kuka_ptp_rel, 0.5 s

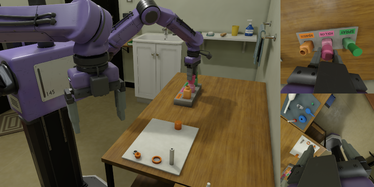R joints 138 20 50 72 102 110 -159, 556 -150 329, 0 0 -100, -36 -93 0, 94. L joints 138 25 -59 86 48 -66 121, 327 672 125, 0 0 -100, -1 100 0, 39. Torso joints 686. Base. Camera 921 -404 595, -62 66 -43, 74 67 -3

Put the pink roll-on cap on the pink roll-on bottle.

R: PTP_REL {A1 0.00, A2 -0.16, A3 0.01, A4 -0.18, A5 0.00, A6 0.14, A7 -0.08}
L: PTP_REL {A1 1.87, A2 2.60, A3 2.61, A4 -0.07, A5 -5.76, A6 3.06, A7 -25.10}
L: GRIP(34.3)
